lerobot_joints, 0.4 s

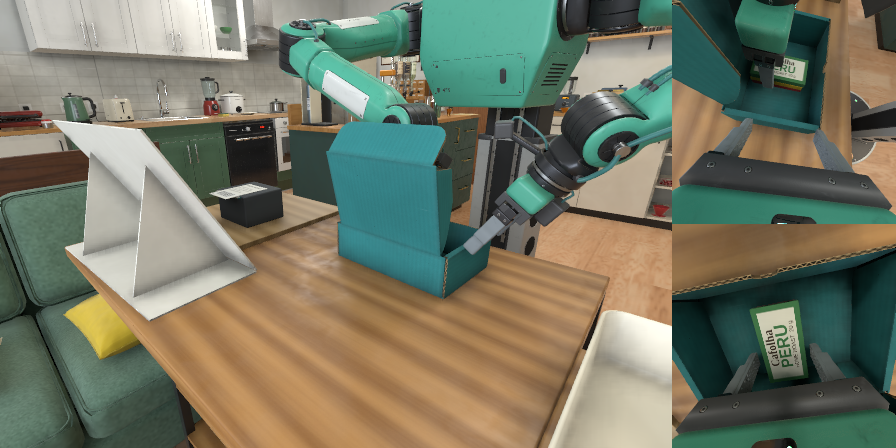R joints 81 0 -112 85 -98 68 -96, 497 111 42, 1 -1 -100, -9 100 -1, 74. L joints 73 70 -106 120 94 -37 135, 441 241 84, 7 -57 -82, -99 -12 0, 90. Torso joints 704. Base. Camera 957 504 303, -58 -74 -35, -78 62 -2
{"right_j1.pos": 81.4, "right_j2.pos": -0.3, "right_j3.pos": -112.2, "right_j4.pos": 85.3, "right_j5.pos": -97.9, "right_j6.pos": 67.8, "right_j7.pos": -96.2, "right_grip.pos": 67, "left_j1.pos": 73.3, "left_j2.pos": 70.2, "left_j3.pos": -106.0, "left_j4.pos": 119.6, "left_j5.pos": 93.8, "left_j6.pos": -37.3, "left_j7.pos": 135.3, "left_grip.pos": 82, "t1.pos": 704.2, "forward.pos": 0.0, "left.pos": 0.0, "turn_left.pos": 0.0}

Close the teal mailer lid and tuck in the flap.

{"right_j1.pos": 85.8, "right_j2.pos": 1.1, "right_j3.pos": -109.3, "right_j4.pos": 90.5, "right_j5.pos": -95.2, "right_j6.pos": 71.1, "right_j7.pos": -94.1, "right_grip.pos": 67, "left_j1.pos": 73.3, "left_j2.pos": 70.2, "left_j3.pos": -106.0, "left_j4.pos": 119.6, "left_j5.pos": 93.8, "left_j6.pos": -37.3, "left_j7.pos": 135.3, "left_grip.pos": 82, "t1.pos": 704.2, "forward.pos": -0.1, "left.pos": 0.1, "turn_left.pos": 0.0}
